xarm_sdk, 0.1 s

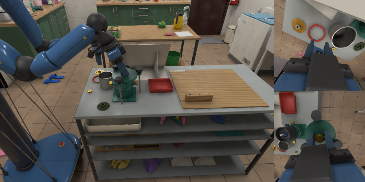R 671 -71 317, 38 10 -92, 24 -97 0, 36. L 457 351 151, 0 -1 -100, 37 -93 1, 36. Base. Camera 729 -718 682, -1 80 -59, 100 0 -1
right.set_servo_cartesian([670.6, -71.4, 316.6, -179.7, -23.1, 13.9])
right.set_gripper_position(321)
left.set_servo_cartesian([456.8, 351.0, 150.6, 179.7, 0.4, 21.8])
left.set_gripper_position(325)
base.move(0.0, 0.0, 0.0)

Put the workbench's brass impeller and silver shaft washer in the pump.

right.set_servo_cartesian([670.0, -71.5, 318.5, -179.7, -23.2, 13.9])
right.set_gripper_position(0)
left.set_servo_cartesian([441.7, 390.0, 122.5, 179.7, 0.0, 27.3])
